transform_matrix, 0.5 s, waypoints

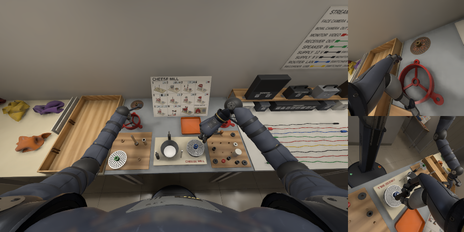R 407 -174 1029, 1 0 -100, -47 88 -1, 11, tips 16 34 124, 24 61 125, 6 59 126, -9 41 57, -22 41 52. L 618 322 910, 0 0 -100, -86 -52 0, 96, tips 15 34 108, 21 -127 110, 4 -127 111, -12 -128 107, -30 -122 87. Base. Head 0 54. Camera 123 0 1625, 58 0 -81, 0 -100 0
right matrix: -0.884 -0.468 0.012 0.407 -0.468 0.884 -0.003 -0.174 -0.009 -0.008 -1.000 1.029; gripper: 0.011; thumb: 0.016 0.034 0.124; index: 0.024 0.061 0.125; middle: 0.006 0.059 0.126; ring: -0.009 0.041 0.057; little: -0.022 0.041 0.052
left matrix: 0.517 -0.856 0.003 0.618 -0.856 -0.517 0.002 0.322 -0.001 -0.004 -1.000 0.910; gripper: 0.096; thumb: 0.015 0.034 0.108; index: 0.021 -0.127 0.110; middle: 0.004 -0.127 0.111; ring: -0.012 -0.128 0.107; little: -0.030 -0.122 0.087
base: 0.000 0.000 0.000
head: 0.000 0.948

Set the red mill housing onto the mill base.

right matrix: -0.665 -0.747 0.007 0.364 -0.747 0.665 0.004 -0.076 -0.008 -0.002 -1.000 1.064; gripper: 0.000; thumb: 0.015 0.045 0.121; index: 0.023 0.055 0.124; middle: 0.006 0.053 0.123; ring: -0.010 0.044 0.056; little: -0.021 0.042 0.051
left matrix: 0.509 -0.861 -0.001 0.618 -0.861 -0.509 -0.004 0.321 0.003 0.003 -1.000 0.910; thumb: 0.015 0.035 0.108; middle: 0.004 -0.128 0.111; little: -0.030 -0.123 0.086
base: -0.001 0.000 0.000
